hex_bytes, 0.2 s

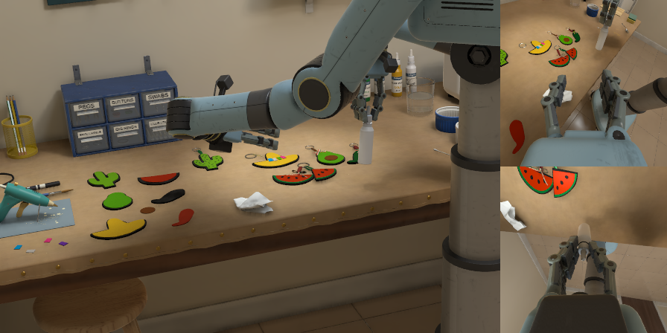R 227 649 1796, -11 98 -14, 93 15 33, 19. L -16 626 1637, 62 46 64, 76 -15 -63, 60. Camera 815, -2 39 92, 100 6 0

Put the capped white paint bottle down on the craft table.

8029F084E7218D47F2FF28008008008008008006BD
